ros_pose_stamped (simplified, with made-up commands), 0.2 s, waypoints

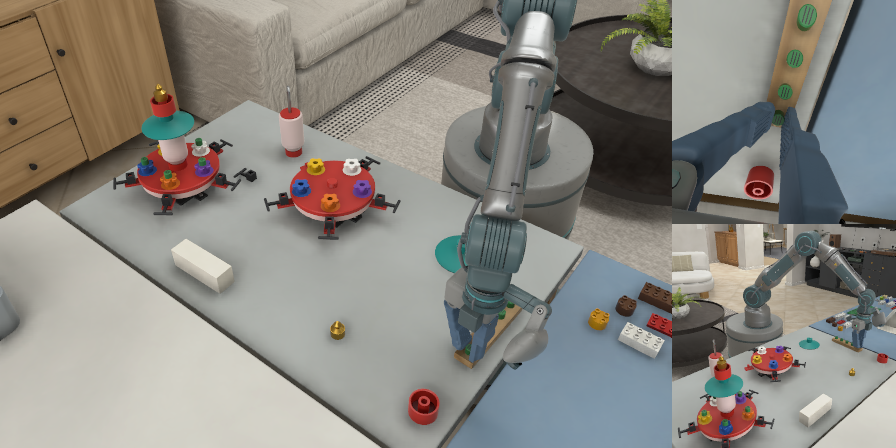R 597 222 779, 0 0 -100, 5 100 0, 14. Base. Camera 1216 465 1640, -56 -49 -67, -64 77 -3
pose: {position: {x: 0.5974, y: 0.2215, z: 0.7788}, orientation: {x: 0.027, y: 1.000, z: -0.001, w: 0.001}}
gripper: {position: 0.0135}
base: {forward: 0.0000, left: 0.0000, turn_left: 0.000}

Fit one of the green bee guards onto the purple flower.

pose: {position: {x: 0.5894, y: 0.2049, z: 0.8309}, orientation: {x: 0.027, y: 1.000, z: -0.001, w: 0.002}}
gripper: {position: 0.0003}
base: {forward: 0.0004, left: 0.0005, turn_left: 0.000}
